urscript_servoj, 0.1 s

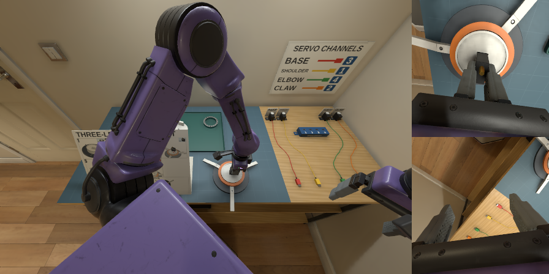R joints 148 42 53 119 100 94 -149, 398 -148 1116, 0 0 -100, 0 100 0, 94. L joints 138 2 16 120 -27 -27 -1, 407 159 877, 0 0 -100, 77 64 0, 19. Torso joints 771. Base. Head 43 52. Camera 105 51 1480, 45 42 -79, 68 -73 0
servoj([2.5776, 0.7278, 0.9222, 2.0799, 1.7524, 1.6394, -2.5944]) # right
rq_move(0) # right
servoj([2.4154, 0.0367, 0.2852, 2.1028, -0.4634, -0.4681, -0.0207]) # left
rq_move(204) # left
set_torso([0.771])
set_base([0.000, 0.000, 0.0000])
set_head([0.7490, 0.9064])

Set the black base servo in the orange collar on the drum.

servoj([2.3952, 0.0244, 0.2787, 2.0957, -0.4720, -0.4458, -0.0215]) # left
rq_move(255) # left
set_base([0.000, 0.000, 0.0003])
set_head([0.7479, 0.9066])
